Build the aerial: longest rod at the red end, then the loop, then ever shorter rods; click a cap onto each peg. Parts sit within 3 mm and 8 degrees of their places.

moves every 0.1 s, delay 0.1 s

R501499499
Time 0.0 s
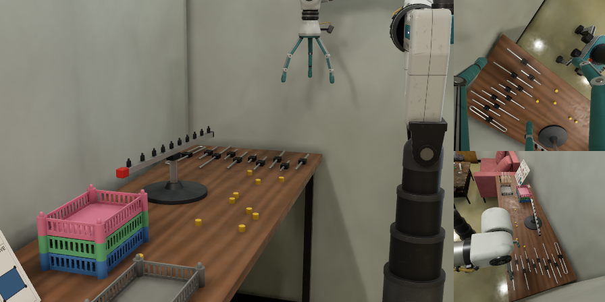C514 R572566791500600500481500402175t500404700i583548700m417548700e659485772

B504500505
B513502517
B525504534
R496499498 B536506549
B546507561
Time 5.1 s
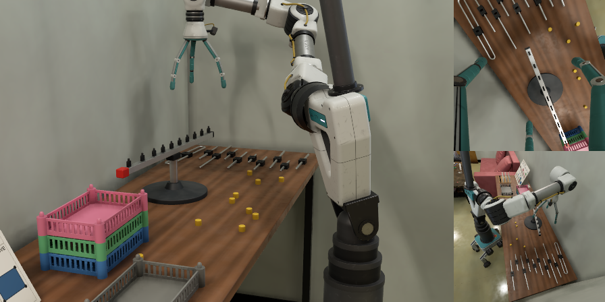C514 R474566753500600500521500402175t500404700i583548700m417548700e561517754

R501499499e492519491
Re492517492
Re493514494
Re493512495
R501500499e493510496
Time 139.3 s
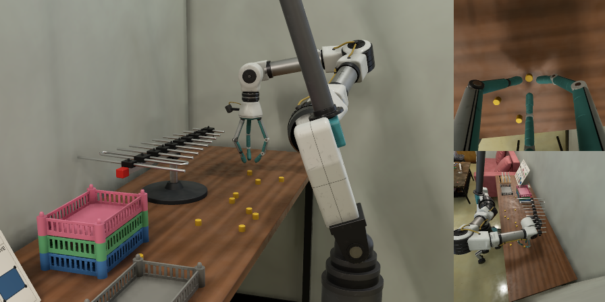C514 R519632760500600500582500557032t500478700i520511700m481511699e608544752

hold
R500506499
R500514500
R500523500
R500526500t500503500i497498500m502499500
R501523499500500500500t500502499i497498499
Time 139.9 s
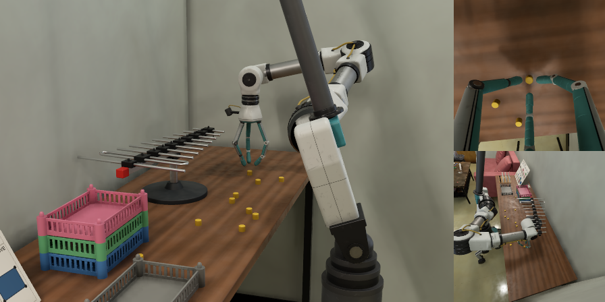C514 R519637760500600500582500557032t500478700i519511700m481511699e607545754

R501517499t500507498i491495497m508495498
Rt500502500i498499500m502498500
Rt500503500i495497499m504497499
Rt500499501i503502501m498501501
Rt500502499i497498499m504498499
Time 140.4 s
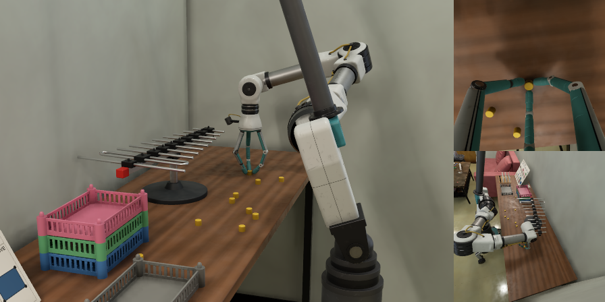C514 R519643760500600500582500557018t500483699i512507698m487508698e606546754

Rt500500501i500500501m500500501
Rt500503501i498499501m502499501
Rm501499501
Rt500503499i496498499m504498499
Rt500508497i489494496m511494496
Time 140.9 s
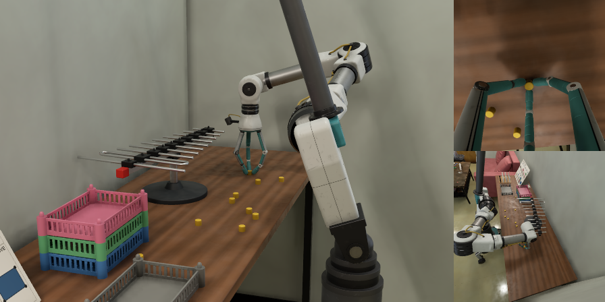C514 R519643760500600500582500557015t500486700i512507699m488507699e606546754

Rt500513495i483490493m517490493
Rt500513495i483490493m517490493
hold
Ri484490493
Rm517490493
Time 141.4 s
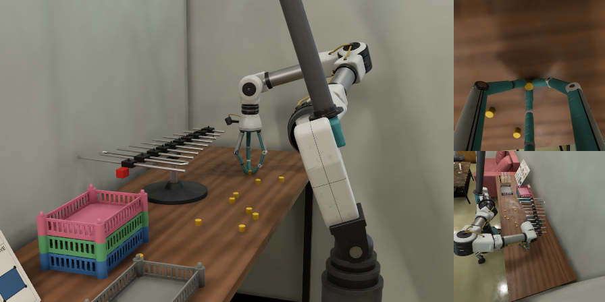C514 R519643760500600500582500557012t500487698i510506699m489506699e606546754

Ri483489492m517489492
hold
R501497499
R500487499500498500500
R499473499500495500500
R496455499500488500500
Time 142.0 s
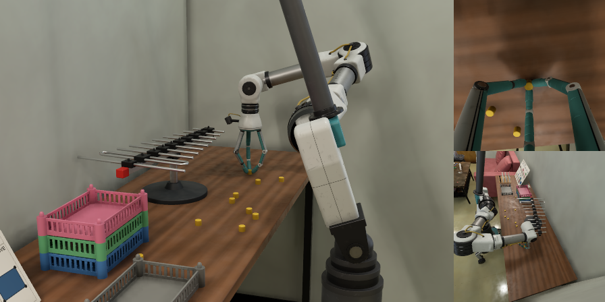C514 R519640760500600500581500559012t500487698i510506699m489506699e606545754

R492441499500482500500e499501501
R487433499500477500500
R482430499500475500500
R476431499500475500500
R471433499500475500500
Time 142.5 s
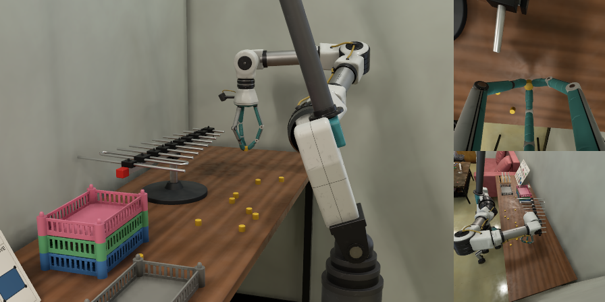C514 R513616760500600500561500579012t500487698i510506699m489506699e603545755

R464436499500479500500
R459440499500483500500e451482511
R452448500e448467501
R447457500e446461495
R448476499e449470495
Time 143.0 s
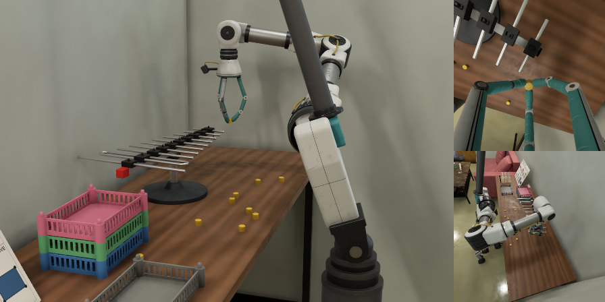C514 R497593761501600500543500590012t500487698i510506699m489506699e585537758

R453497499e455484499
R466514499i484488493e469498504
R480523500e482506507
R491519499
R498512499
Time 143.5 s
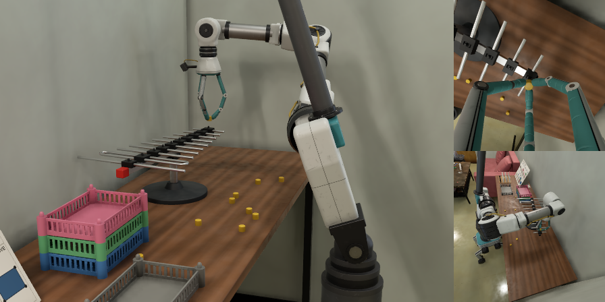C514 R484597761500600500543500590012t500487698i510505699m490506699e573533759

hold
hold
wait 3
R501499499
R502501499
R502503499
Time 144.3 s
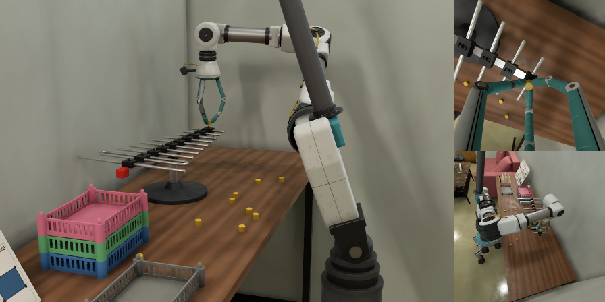C514 R483598761500600500543500590012t500487698i510505699m490506699e573534759

R501505499
R501505499
R500504499
R501502499
hold
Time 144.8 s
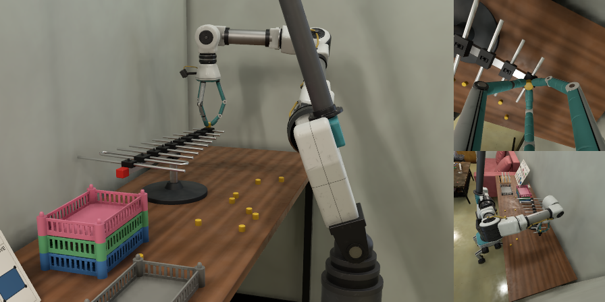C514 R484601762500600500543500590012t500487698i510505699m490506699e573535760

hold
hold
R501503498t500516495i479487490m521487490
R500506498t500526490i467481482m532480483
R500510498t500528488i464479479m535479480
R500513498m535478480
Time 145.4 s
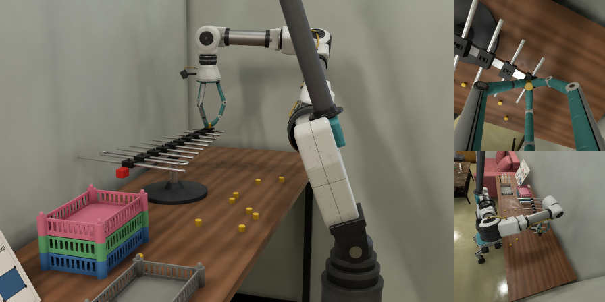C514 R483601761500600500543500590011t500488698i509506698m490506698e574535760

R501514499i465478480
R501515499t500528488i465479480m536479480
hold
hold
hold
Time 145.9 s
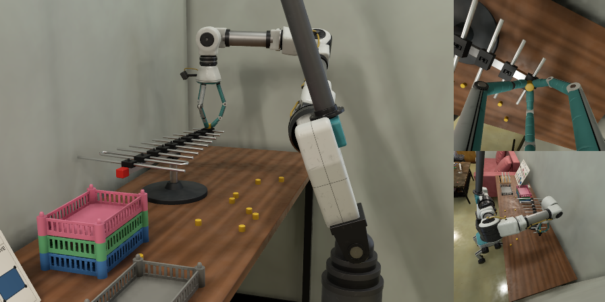C514 R483602761499600501543500590011t500489697i510507698m490507698e573536760

R501506500
R501499499499499499500
R501496499
R501494499
R501494499
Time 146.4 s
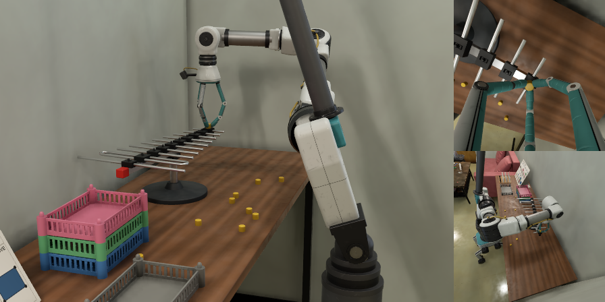C514 R483601761500600500542500591011t500489697i509507698m490507698e573535760

hold
hold
hold
R501496498t500514495i482489492m519489492
R501497498t500499500i500500501m501500500
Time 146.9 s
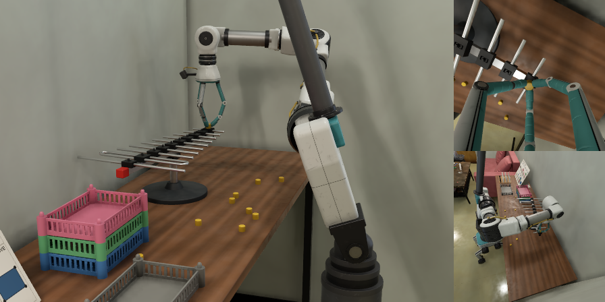C514 R483601761500600500542500591011t500488697i509507698m490507698e573535760

Ri501500500m499500500
R501495498t500499499i501500499m499500499
R501491499t500499500i501500499m499500499
R501485499t500498500i501501499m499501499
R501477499t500499500i501501500m499501500
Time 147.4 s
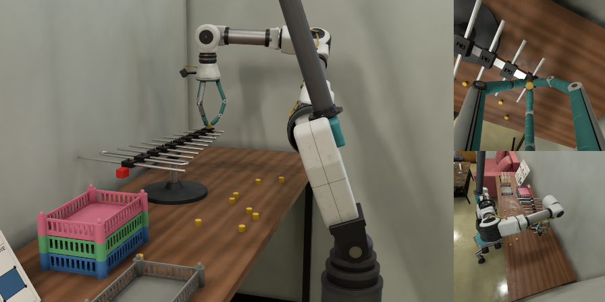C514 R483599761500600500542500591016t500485698i512508698m487508698e573534759

R501471498t500497501i503502501m497502501
R501476499t500497501i504501501m497501501
Rt500496501i504501501m497501501
R501494499t500498501
hold
